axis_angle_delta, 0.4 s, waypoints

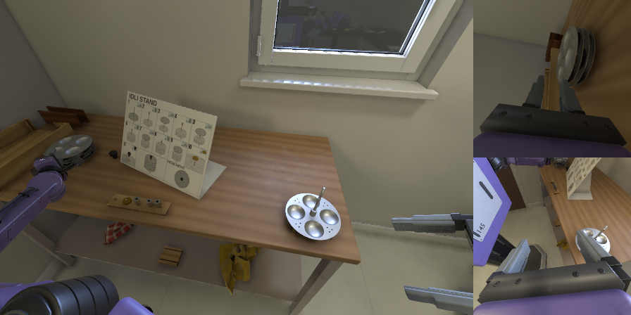R 364 -140 1092, -5 83 -56, 98 14 12, 94. L 322 906 918, 50 86 -11, -6 -9 -99, 33. Base. Head 27 41. Camera 125 39 1412, 67 34 -66, 45 -89 0

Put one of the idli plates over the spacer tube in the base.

right position: 0.0 0.0 0.0
left position: -0.1 1.3 -1.3; rotation: 0.65 -0.55 0.52 2.4
base: 0.0 0.0 0.0
